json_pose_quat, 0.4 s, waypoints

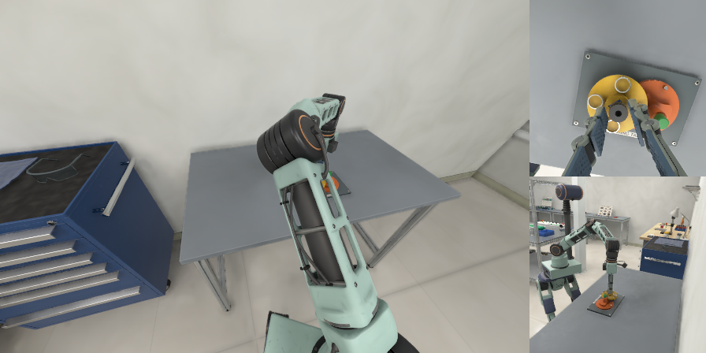R 607 91 90, 1 -1 -100, 84 -54 1, 34. Base. Head 15 42. Camera 1 156 575, 72 19 -66, 25 -97 0
{"arm": {"position": [0.607, 0.091, 0.090], "rotation": [0.005, 0.878, 0.478, 0.001], "gripper": 0.034}, "base": [0.000, 0.000, 0.000], "head": [0.254, 0.727]}

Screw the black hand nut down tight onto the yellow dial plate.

{"arm": {"position": [0.607, 0.092, 0.089], "rotation": [0.005, 0.673, 0.739, -0.002], "gripper": 0.024}}
